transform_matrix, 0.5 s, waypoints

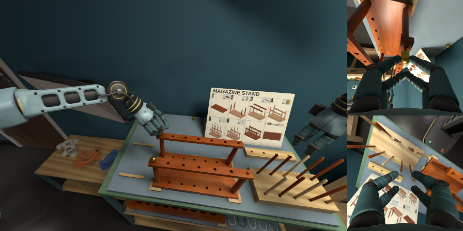R 431 -371 1086, 0 0 -100, -50 87 0, 27, tips 19 -21 131, 19 22 131, -19 21 131, -19 -21 131. L 489 101 1036, 11 -61 -79, 99 17 0, 13, tips 19 15 130, 19 -15 131, -19 -6 127, -19 4 127. Base. Head 7 41. Camera 137 10 1418, 75 10 -66, 13 -99 0
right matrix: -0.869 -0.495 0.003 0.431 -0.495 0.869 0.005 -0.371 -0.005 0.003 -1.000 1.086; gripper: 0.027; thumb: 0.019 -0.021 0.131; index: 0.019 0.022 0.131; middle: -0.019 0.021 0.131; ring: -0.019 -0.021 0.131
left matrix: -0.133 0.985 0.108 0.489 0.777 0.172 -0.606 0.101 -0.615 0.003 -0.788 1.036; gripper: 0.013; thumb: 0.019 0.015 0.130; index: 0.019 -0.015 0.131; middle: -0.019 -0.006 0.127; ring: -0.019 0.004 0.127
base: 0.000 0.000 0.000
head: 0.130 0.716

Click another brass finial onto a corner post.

right matrix: -0.869 -0.495 0.003 0.431 -0.495 0.869 0.005 -0.372 -0.005 0.003 -1.000 1.086; thumb: 0.019 -0.022 0.131
left matrix: -0.133 0.985 0.109 0.489 0.777 0.172 -0.606 0.101 -0.615 0.004 -0.788 1.025; gripper: 0.000; thumb: 0.019 -0.004 0.121; index: 0.022 0.017 0.113; middle: -0.019 0.014 0.115; ring: -0.019 -0.014 0.115
